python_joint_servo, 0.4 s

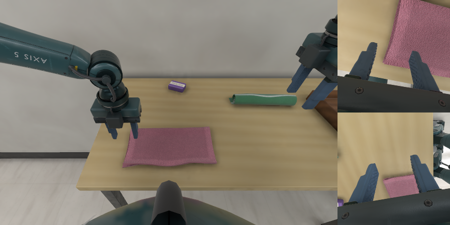R joints 99 65 -75 110 -78 110 -44, 398 -309 219, -1 0 -100, -100 -3 1, 50. L joints 120 32 -126 116 -73 63 73, 393 129 79, -1 1 -100, 3 -100 -1, 50. Torso joints 365. Base. Head 0 45. Camera 111 0 446, 71 0 -70, 0 -100 0
right.servo_j([1.732, 1.136, -1.314, 1.915, -1.354, 1.927, -0.771])
right.gripper.move(0.050)
left.servo_j([2.103, 0.551, -2.207, 2.017, -1.267, 1.106, 1.274])
left.gripper.move(0.050)
torso.move(0.365)
base.move(0.000, 0.000, 0.000)
head.move(0.001, 0.779)

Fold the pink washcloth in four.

right.servo_j([1.732, 1.136, -1.313, 1.917, -1.353, 1.926, -0.768])
left.servo_j([2.085, 0.554, -2.212, 2.020, -1.284, 1.084, 1.279])
head.move(0.003, 0.779)
